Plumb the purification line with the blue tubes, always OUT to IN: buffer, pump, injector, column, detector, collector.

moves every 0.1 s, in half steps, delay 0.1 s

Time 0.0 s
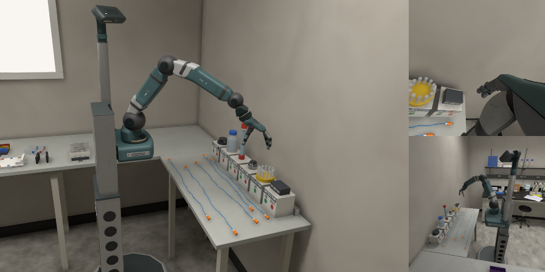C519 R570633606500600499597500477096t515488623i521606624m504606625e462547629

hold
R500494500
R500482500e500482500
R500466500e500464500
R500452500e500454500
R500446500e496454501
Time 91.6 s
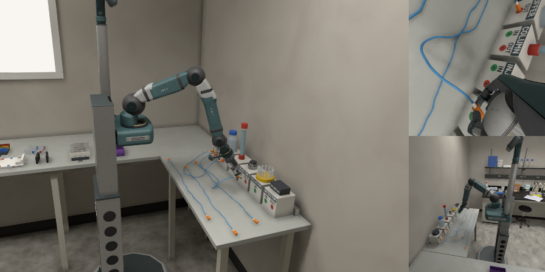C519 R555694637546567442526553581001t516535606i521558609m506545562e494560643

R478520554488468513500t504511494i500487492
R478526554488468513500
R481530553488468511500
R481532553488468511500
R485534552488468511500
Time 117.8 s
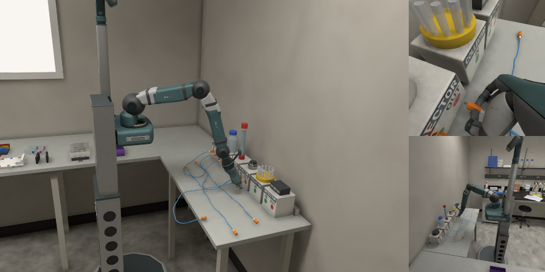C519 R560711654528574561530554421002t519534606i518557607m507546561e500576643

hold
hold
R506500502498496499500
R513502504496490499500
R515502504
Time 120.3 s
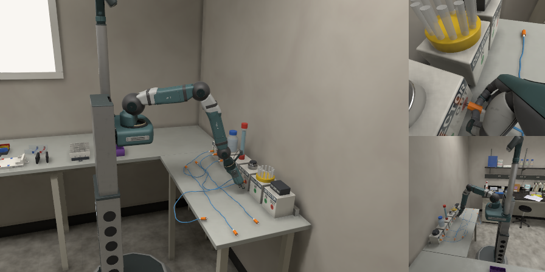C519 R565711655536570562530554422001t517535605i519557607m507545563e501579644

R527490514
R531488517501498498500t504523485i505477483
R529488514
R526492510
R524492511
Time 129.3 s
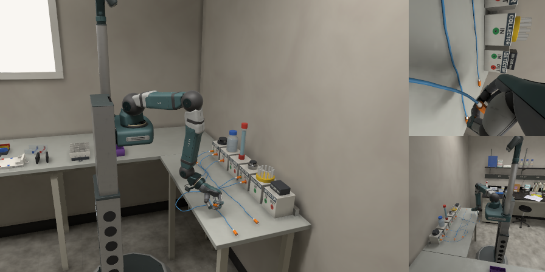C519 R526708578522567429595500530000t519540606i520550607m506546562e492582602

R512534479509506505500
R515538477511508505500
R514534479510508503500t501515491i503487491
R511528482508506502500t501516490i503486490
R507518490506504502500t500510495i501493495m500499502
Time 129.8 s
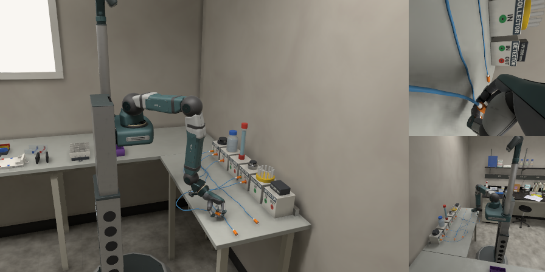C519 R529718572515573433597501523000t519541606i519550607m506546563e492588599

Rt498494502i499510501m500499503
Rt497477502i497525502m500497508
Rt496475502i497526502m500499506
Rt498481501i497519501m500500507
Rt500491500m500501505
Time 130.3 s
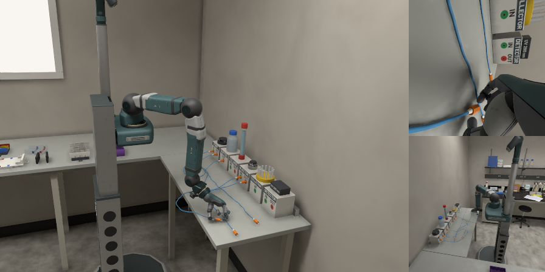C519 R530719572514574434597501523027t515518609i517576609m506543571e492589599

Ri498503500m500500504
hold
hold
R500498500
R499486502
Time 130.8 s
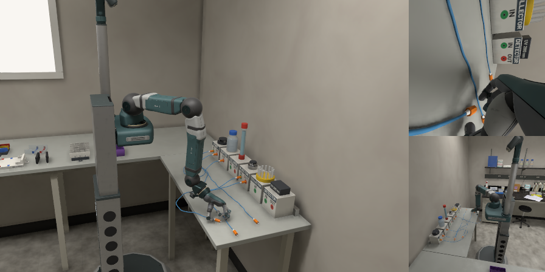C519 R530719572514574434597501523032t516515609i516579609m506543574e492589599

R497470503
R495464505
R495464505
R496476501
hold
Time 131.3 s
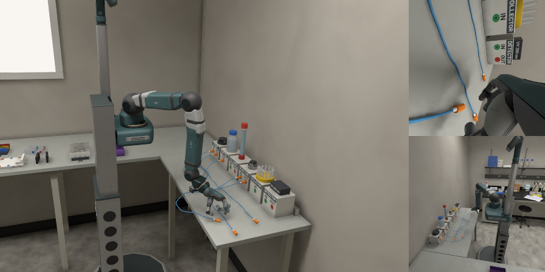C519 R529711573515574434597501523032t516515609i516579609m506543574e491582599

hold
hold
hold
R501496496514512494500t500501498i501499498
R502494492529526487500t499502500i500498500m500500499
R502494486539538480500t500501500i500501500m500501500
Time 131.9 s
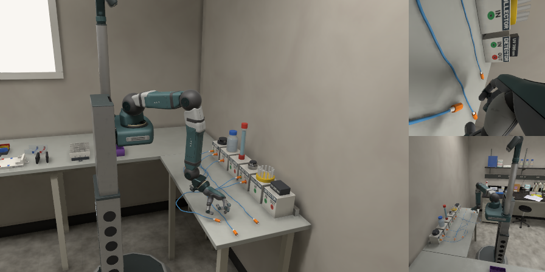C519 R529711572513578438599497516031t516515608i516578608m506543574e491580599

R499498481546546476500t500504499i500497499m500500499
R500500479549550474500t500507498i501493497m500500497
R500500479547550474500t500509498i501491497
R500502479547550474500t500497500i500503500m500500501
R498504479547550474500
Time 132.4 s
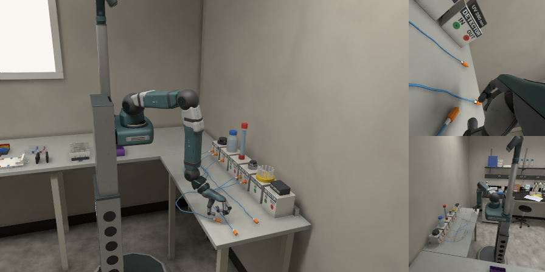C519 R529711568513596474590477463020t516522606i517572606m506544572e487579594

R498504479546550471500
R498504479546552471500
R495506480546550471500
R495506480544550471500
R495506482542550470500
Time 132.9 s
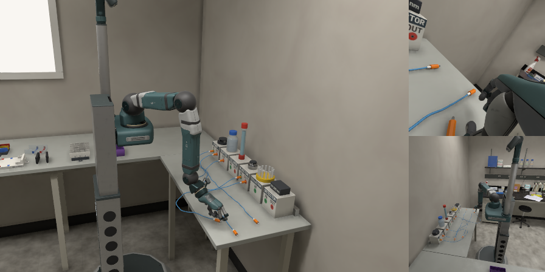C519 R529712564534594504556483419030t516516607i516578607m506544574e484581590

R494506484539546472500
R494508486533538478500
R497506489526530482500
R498502493513518489500
hold
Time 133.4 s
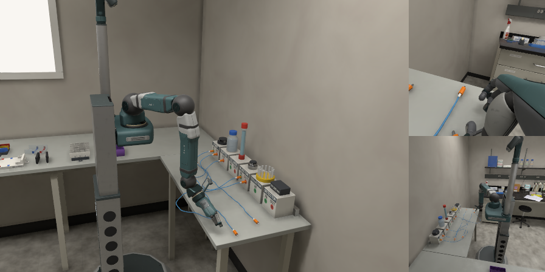C519 R529714562553584514526499404030t516516607i516578607m506544574e483584587

R498500499500500500500
R500500500
R499500502
R498500516501500498500
R493500533502500494500
R488502551502498492500
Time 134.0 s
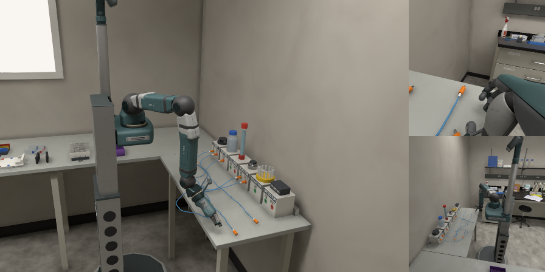C519 R528713565555582515526500403030t516516607i516578607m506544574e484584588

R486504558502498492500
R487516552503498490500
R490526541503498490500
R495530526502500492500
R499528512502502494500
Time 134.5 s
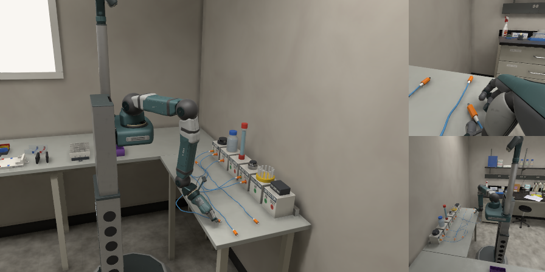C519 R525717576561578516527500404030t516516607i516578607m506544574e487589591

R499520518501498498500
R500508529500494500500
R500500537500492500500
R497498541500492500500
R494500544500492500500
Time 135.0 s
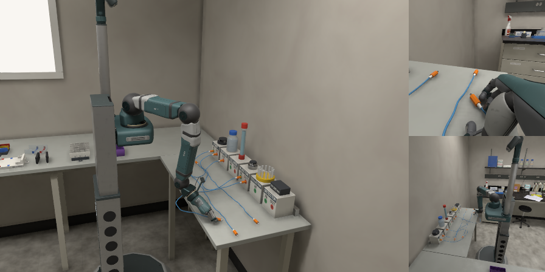C519 R525720583561577519530500405030t516516607i516578607m506544574e489595594

R492500543500492500500
R488500542500492500500
R487500540500494500500
R486500542500494500500
R487500540500492500500
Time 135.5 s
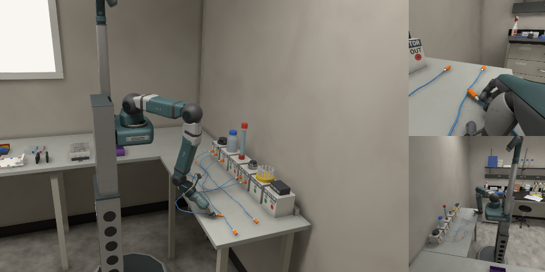C519 R522720595560577523537499407030t516516607i516578607m506544574e493596600

R488500536500494500500
R488498528502496501500
R490480507500500500500
R489464488500504500500t500504499i500494500
R485462481500506500500t501505499i501490500
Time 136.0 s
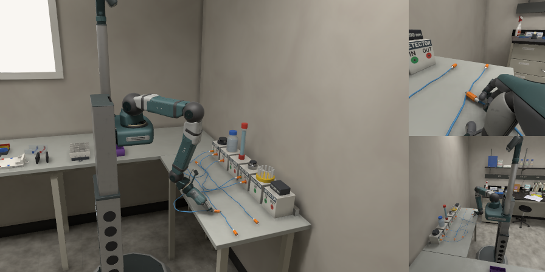C519 R518716599559577525539500408029t516517607i516577607m506544574e494593601

R482470482500506500500i501495500
R489484488500504500500t501504500i501495500
hold
hold
Rt500502500
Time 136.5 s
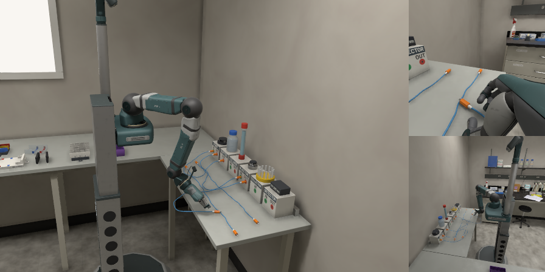C519 R516712596560577523536500407019t517522606i518568607m506544574e492589599

Rt500503500
Rt500500499i500499500
Rt500504498i500494498m500500498
Rt500501500i500499500m500500501
Ri499502501m500500501
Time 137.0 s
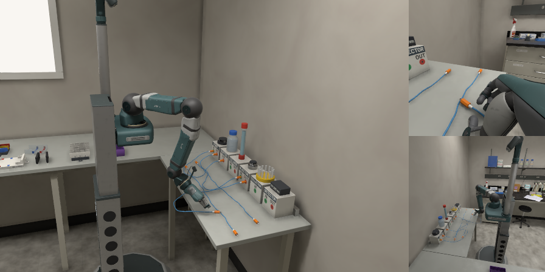C519 R516712596560577523536500407014t517526605i518565606m506544573e492589599

Ri499503501
hold
hold
hold
hold
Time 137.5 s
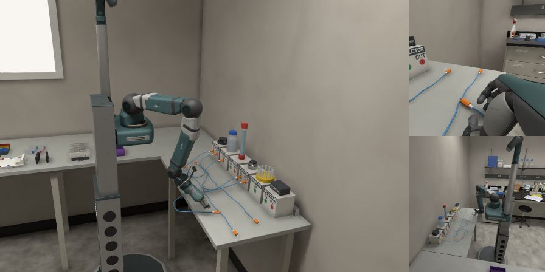C519 R516712596560577523536500407015t517526606i517568607m506544574e492589599

hold
hold
R501498498
R509496490500502500500
R518496482501504498500
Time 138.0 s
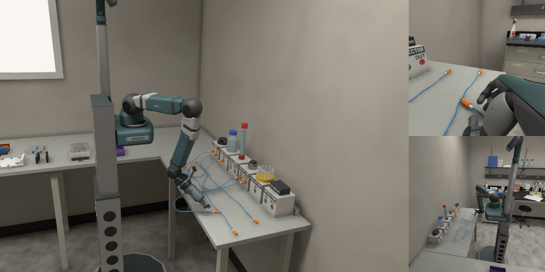C519 R516712596560577523536500407015t517526606i517568607m506544574e492589599

R521504477501504498500
R519514476501504498500
R513512485
hold
hold
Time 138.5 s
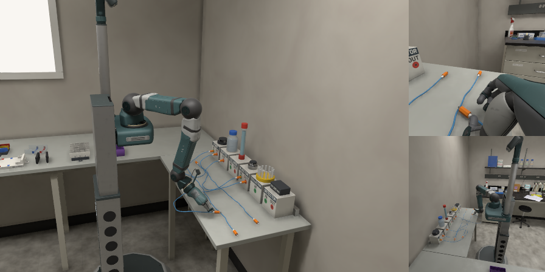C519 R521714591562576521533500406015t517526606i517568607m506544574e491590598

hold
hold
R515508500
R529518500500498500500
R534530499500496500500
R529536500
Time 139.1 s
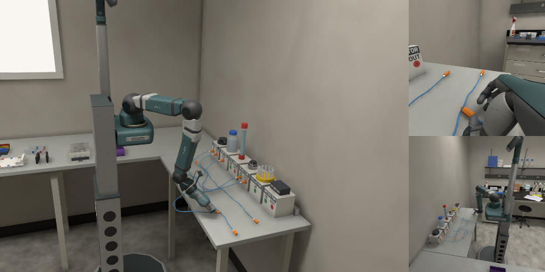C519 R525717591561576523535500406015t517526606i517568607m506544574e492593599

R519532499500498500500
R508526500
R500516500
Rt500504501i500496501
hold
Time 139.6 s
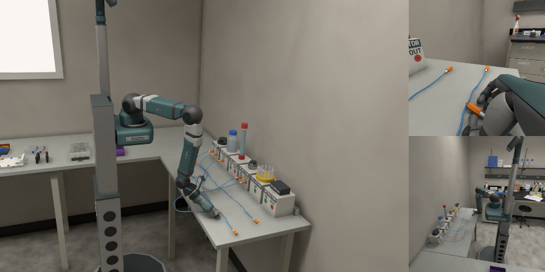C519 R528722591561575523536499407014t518526606i517567607m506544574e493597600

hold
Rt499503500i500496501
R499508502i500496501
Rt499503500i501496501
Rt499503500i500496501
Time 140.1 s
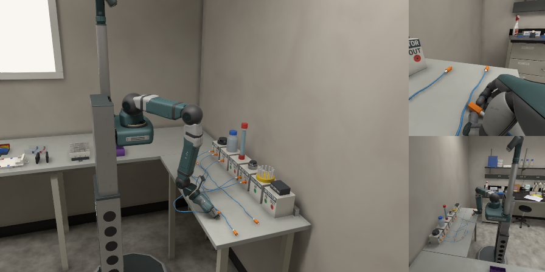C519 R528722591561576523536499407008t519530606i518562607m506544574e493597599

Rt499503500i500496500
Rt499503500i500495500
Rt499507496i501492496m500500498
Rt501517490i503484490m500500497
Rt502524484i505479484m500500497
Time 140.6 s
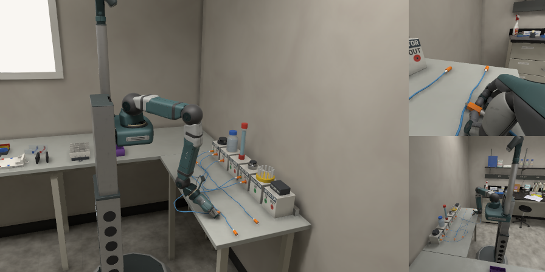C519 R528722591561576523536499407003t519533606i518558607m506544573e493597599

Rt502523486i504480486m500500497
R499500502t502524486i504479485m500500497
R499492502t502523487m500500497
R501482502m500500497
R500472500t502519489i504480487m500500497
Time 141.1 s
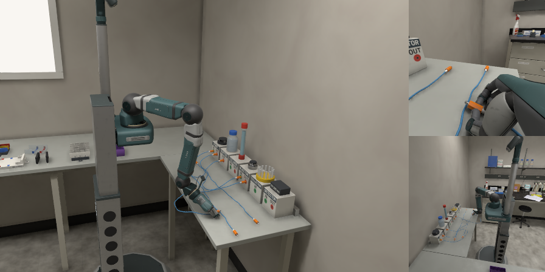C519 R528721591561576523536500407000t518536604i519558607m506544568e493596600

R494464500t502515492i503483490m500500497
R489458501t501511494i502486492m500500497
R489462501500502500500t501509496i502489494m500500497
R490472499m500500497
R494486500
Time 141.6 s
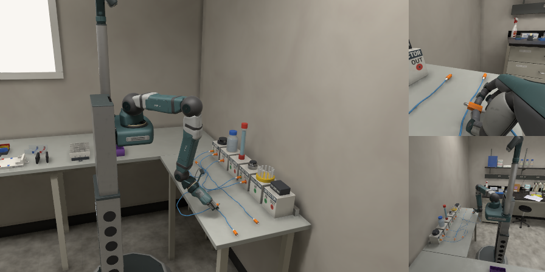C519 R526712591561576523535500406001t517535605i520558607m506545564e492588599

hold
R502500501
hold
hold
hold
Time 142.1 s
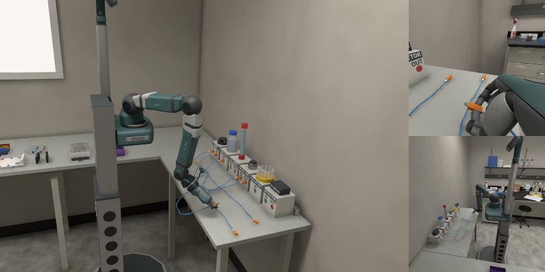C519 R525711591561576523535500406001t517535605i518558607m506545562e492586599

hold
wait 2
R494474507506504500500
R489448518514506502500
R491438545518504503500
R498442572522498502500
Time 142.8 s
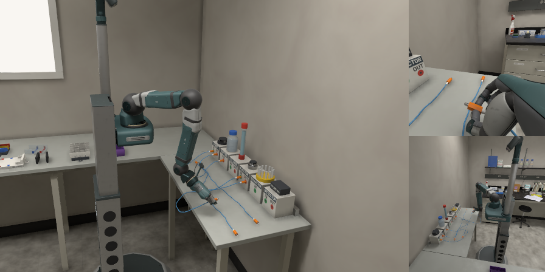C519 R524702595561574527532508406001t517535605i518558607m506545562e491576602

R505454591522494502500t503511495i503488493m500501501
R509466600522492504500t503514493i503486491
R512478605523490507500t504516491i501483488
R512484605523490508500t504519489i498482487
R511492607521490508500t505521487i503480485
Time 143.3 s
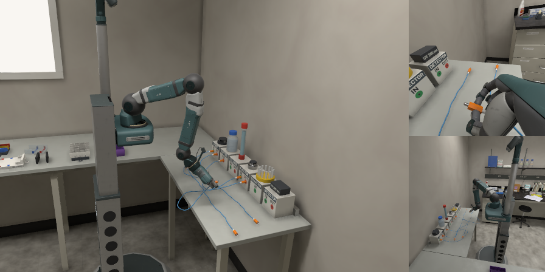C519 R525694619557570543536526411001t518535605i520557607m506545563e493565616

R511498607519490507500t505523485i505479484
R511500609518490509500t504523485
R513500610518490511500t503523486
R513500610517490513500
R511500609515492515500
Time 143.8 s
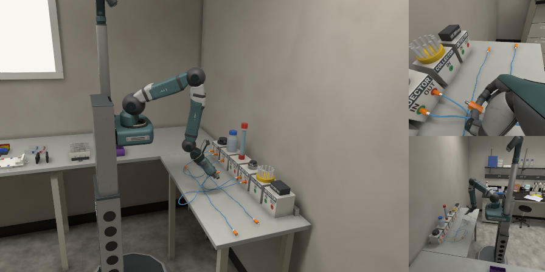C519 R528693647546566559540544420001t520536605i519557607m506545563e494560637

R509504607515492515500
R511508607513494514500
R509520607513494514500
R510530605510496515500
R511540599508498515500
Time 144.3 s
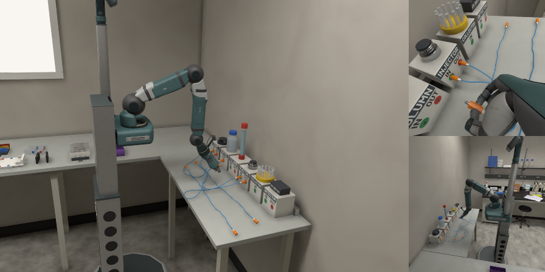C519 R530696675534563569538558428001t520536605i519557607m506545563e492559656

R515548594508500515500
R527550582506504516500
R540546572504508514500
R546536550504506509500
R543524531
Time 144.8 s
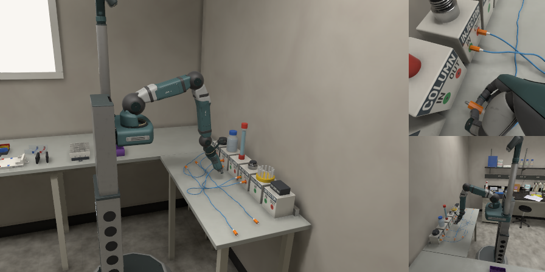C519 R537709697528563572527567431001t520536605i519557607m506545563e492570671

R527510514
R510502503
hold
hold
hold
hold
